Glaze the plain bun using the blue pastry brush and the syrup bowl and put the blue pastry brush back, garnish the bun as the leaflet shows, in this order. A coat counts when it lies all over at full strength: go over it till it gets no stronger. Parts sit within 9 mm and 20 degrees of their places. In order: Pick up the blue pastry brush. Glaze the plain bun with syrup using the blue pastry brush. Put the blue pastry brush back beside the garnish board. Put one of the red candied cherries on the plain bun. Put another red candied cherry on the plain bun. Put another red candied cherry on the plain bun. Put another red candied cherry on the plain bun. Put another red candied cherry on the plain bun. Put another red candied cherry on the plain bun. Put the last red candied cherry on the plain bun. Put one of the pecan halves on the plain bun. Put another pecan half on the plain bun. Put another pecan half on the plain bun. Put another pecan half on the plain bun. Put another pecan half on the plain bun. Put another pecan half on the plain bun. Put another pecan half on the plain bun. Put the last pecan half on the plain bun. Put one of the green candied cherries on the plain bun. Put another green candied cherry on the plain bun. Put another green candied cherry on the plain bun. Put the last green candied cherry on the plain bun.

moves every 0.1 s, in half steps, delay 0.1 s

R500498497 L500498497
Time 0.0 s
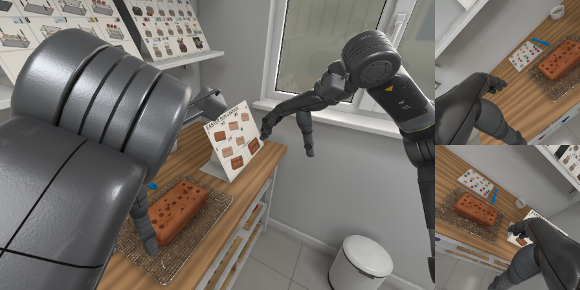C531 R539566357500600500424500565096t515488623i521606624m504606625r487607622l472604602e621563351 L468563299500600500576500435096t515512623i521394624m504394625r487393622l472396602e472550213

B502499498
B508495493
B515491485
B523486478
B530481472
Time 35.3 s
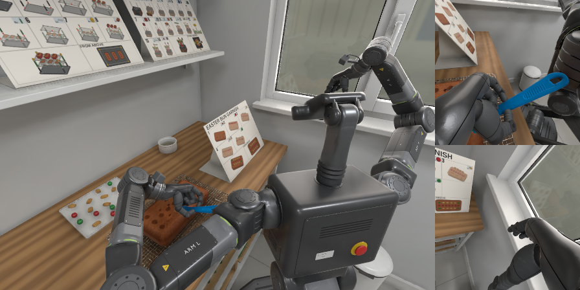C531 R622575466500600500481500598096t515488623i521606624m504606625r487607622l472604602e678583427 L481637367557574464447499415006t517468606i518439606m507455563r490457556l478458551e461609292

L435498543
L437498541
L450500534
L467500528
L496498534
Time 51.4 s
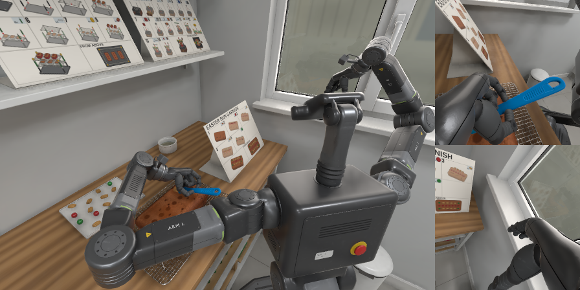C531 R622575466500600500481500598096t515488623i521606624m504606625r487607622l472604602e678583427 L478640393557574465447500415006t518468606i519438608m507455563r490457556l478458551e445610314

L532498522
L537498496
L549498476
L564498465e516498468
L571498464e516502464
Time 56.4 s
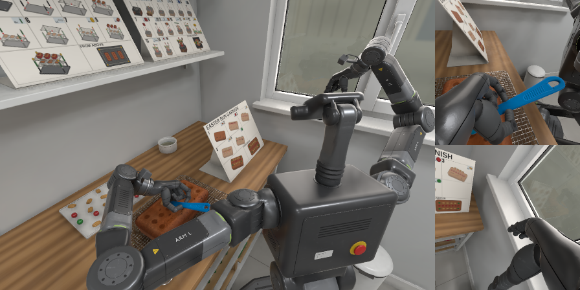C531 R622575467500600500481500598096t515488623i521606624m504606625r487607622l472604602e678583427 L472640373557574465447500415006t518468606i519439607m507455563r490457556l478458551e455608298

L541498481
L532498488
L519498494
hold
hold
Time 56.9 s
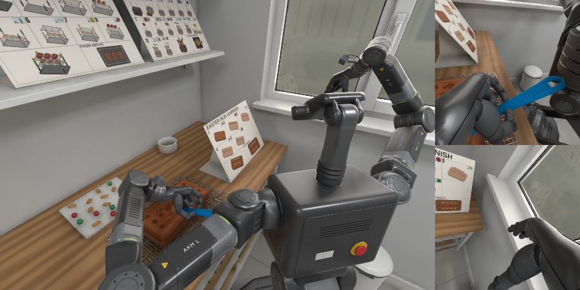C531 R622575466500600500481500598096t515488623i521606624m504606625r487607622l472604602e678583427 L482640367557574465447500415006t518468606i519439607m507455563r490457556l478458551e461608292

hold
hold
L484500514
L469500527
L464500530
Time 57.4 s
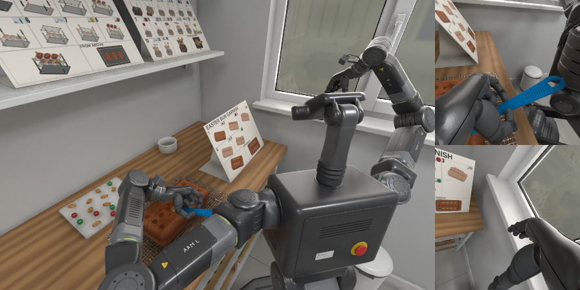C531 R622575466500600500481500598096t515488623i521606624m504606625r487607622l472604602e678583427 L481640368557574465448500415006t518468606i519439607m507455563r490457556l478458551e460608293

L474498529
L500498536
L523498541
L540498523
L545498497
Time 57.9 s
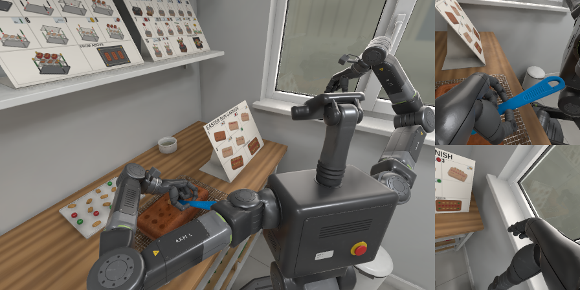C531 R622575466500600500481500598096t515488623i521606624m504606625r487607622l472604602e678583427 L477640377557574465447500415006t518468606i519439607m507455563r490457556l478458551e453608300

L540498483
L530498485
L504498504
L477500524
L467500528
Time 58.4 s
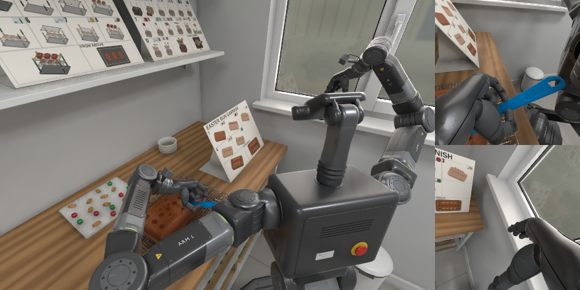C531 R622575466500600500481500598096t515488623i521606624m504606625r487607622l472604602e678583427 L485640376557574465448500415006t518468606i519439607m507455563r490457556l478458551e455608298

L471498525
L484486512
L496474500
L499460478
L497454457
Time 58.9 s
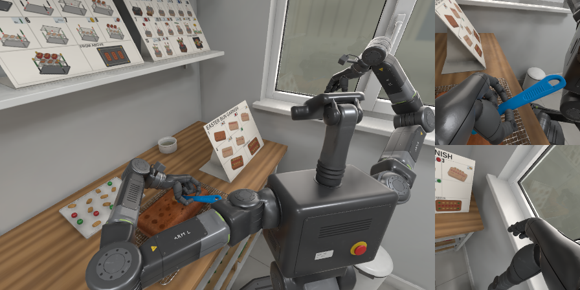C531 R622575466500600500481500598096t515488623i521606624m504606625r487607622l472604602e678583427 L479637380557574465447500415006t518468606i519439607m507455563r490457556l478458551e452608303

L494466433e540504450
L491490418
L493518423
L495538441
L498542470
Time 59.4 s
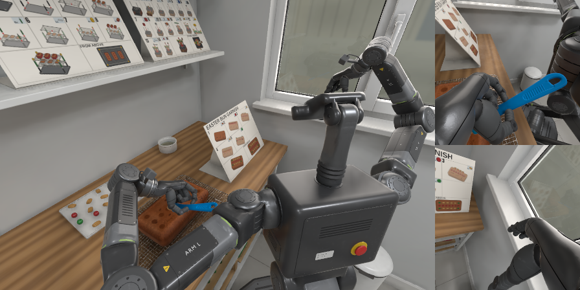C531 R622575466500600500481500598096t515488623i521606624m504606625r487607622l472604602e678583427 L477633363557574466448501415006t518468607i519439607m507455563r490457556l478458551e462609290

L501532490
L513516495
L525504493
L529498491
L523498493
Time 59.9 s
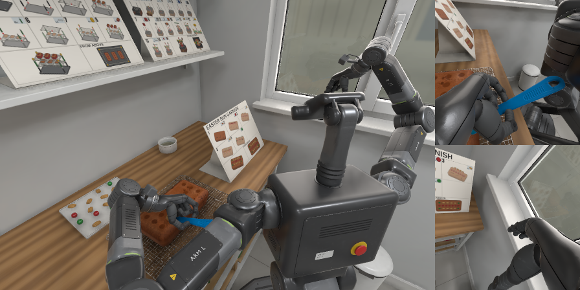C531 R622575466500600500481500598096t515488623i521606624m504606625r487607622l472604602e678583427 L480640358557574465447500415006t518468607i519439607m507455563r490457556l478458551e468610286

L503498506
L484500518
L477500524
L478500518
L479498493
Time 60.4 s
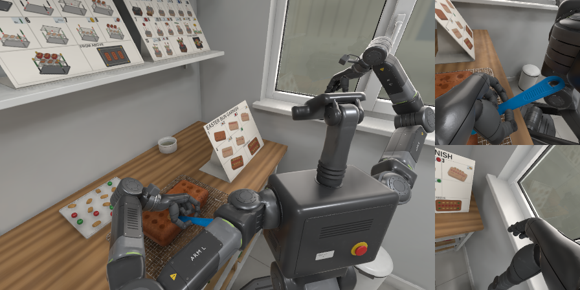C531 R622575466500600500481500598096t515488623i521606624m504606625r487607622l472604602e678583427 L479640359557574465447500415006t518468607i519439607m507455563r490457556l478458551e466609287

L475498471
L473498459
L472498463
L469498488
L464498518
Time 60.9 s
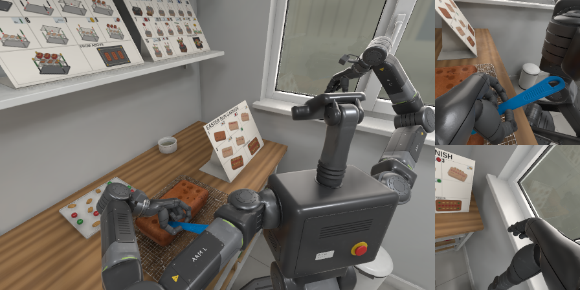C531 R622575466500600500481500598096t515488623i521606624m504606625r487607622l472604602e678583427 L473640353557574465448500415006t518468607i519439607m507455563r490457556l478458551e469609285

L466500530
L475500525
L503498506e498508500
L531498490
L543498481
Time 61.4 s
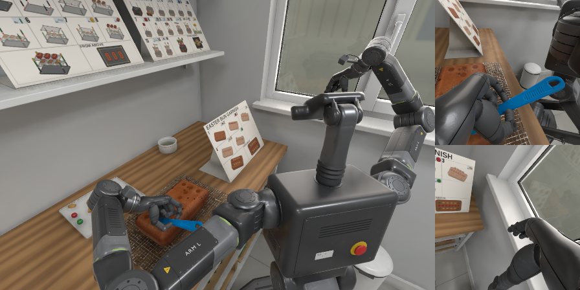C531 R622575466500600500481500598096t515488623i521606624m504606625r487607622l472604602e678583427 L466640357557574465448500415006t518468607i519439607m507455563r490457556l478458551e463610289

L536496484
L519482494
L504466504500500500500
L481448526504500504500
L464442548505498509500
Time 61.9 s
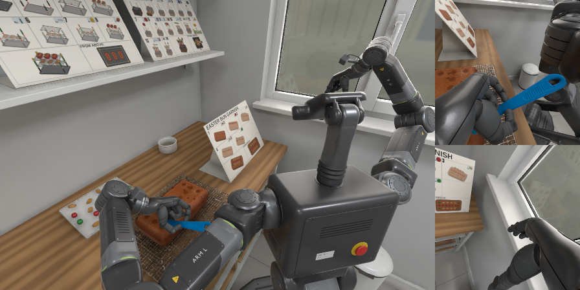C531 R622575466500600500481500598096t515488623i521606624m504606625r487607622l472604602e678583427 L473637353557575465447500415006t518468607i519439607m507455563r490457556l478458551e468609285

L448464570507498511500
L438494581507498513500
L433508589509498513500
L433512589508498515500
L434514587510498515500
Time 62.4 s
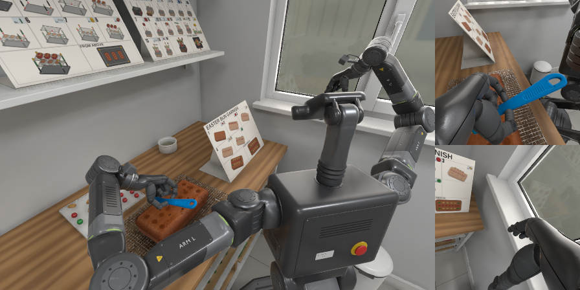C531 R622575466500600500481500598096t515488623i521606624m504606625r487607622l472604602e678583427 L459630371550582471449500414006t518468607i519439607m507455563r490457556l478458551e454608299

L434514587510496517500
L436512587508496517500
L435512589508498517500
L433514589510498517500
L434514587510498517500
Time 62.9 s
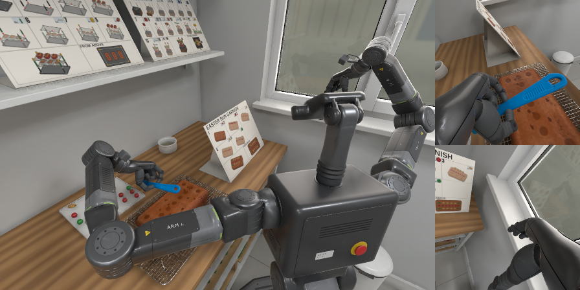C531 R622575466500600500481500598096t515488623i521606624m504606625r487607622l472604602e679583427 L440634394538590478451500413006t518468607i519439607m507455563r490457556l478458551e442610320

L434514587508496517500
L434512585508496517500
L434512585510498517500t500490494
L436514585510498517500
L436520585508498519500
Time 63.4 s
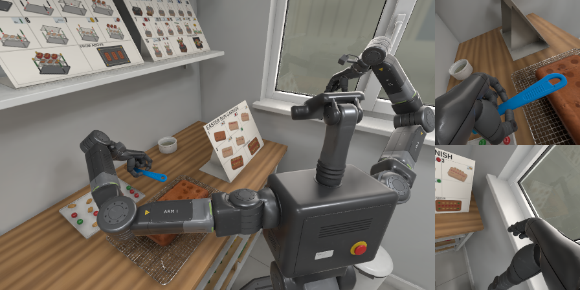C531 R622575467500600500481500598096t515488623i521606624m504606625r487607622l472604602e678583427 L422638417527596487453501412006t518468607i519439607m507455563r490457556l478458551e436615344

L438528583508498521500
L443546576510498521500
L448562564512498521500e509504559
L458578551510500521500
L467582538510500519500
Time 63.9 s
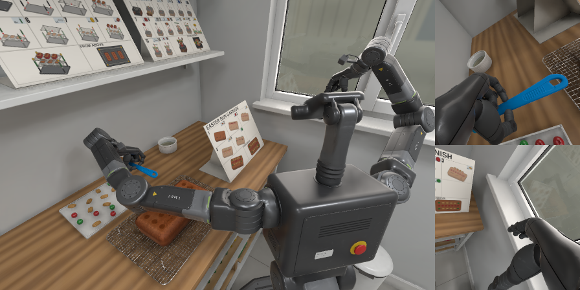C531 R622575467500600500481500598096t515488623i521606624m504606625r487607622l472604602e678583427 L406649439512599495455501411006t517468607i519439607m507455563r490457556l478458551e438617367

L479568524508500515500
L486544513505500511500
L495520505503500506500
hold
hold
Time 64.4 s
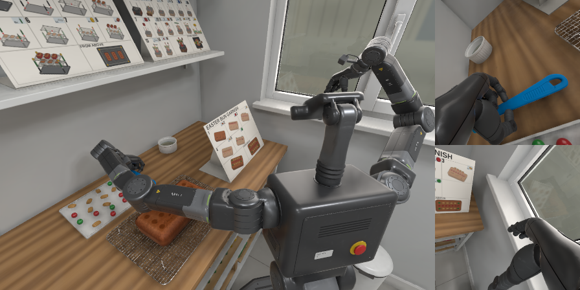C531 R622575467500600500481500598096t515488623i521606624m504606625r487607622l472604602e678583427 L400664446501600500454501411006t517468607i519439607m507455563r490457556l478458551e439622372

hold
L502496498500500502500
hold
hold
hold
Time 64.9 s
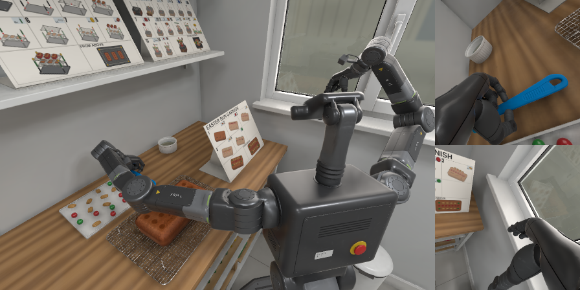C531 R622575467500600500481500598096t515488623i521606624m504606625r487607622l472604602e678583427 L400664445500600500454500411006t517468607i519439607m507455563r490457556l478458551e439622371

hold
hold
L502494496
hold
hold
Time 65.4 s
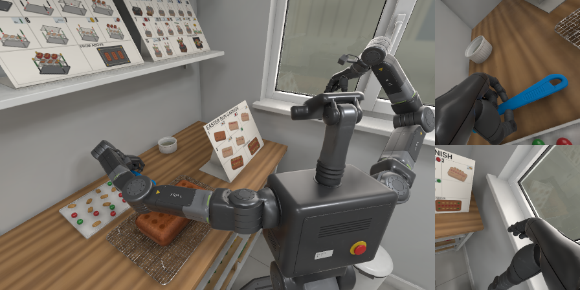C531 R622575467500600500481500598096t515488623i521606624m504606625r487607622l472604602e678583427 L400664445500600500454500411006t517468607i519439607m507455563r490457556l478458551e439622371

hold
L504504498
L504514498
L502526498
L502534498
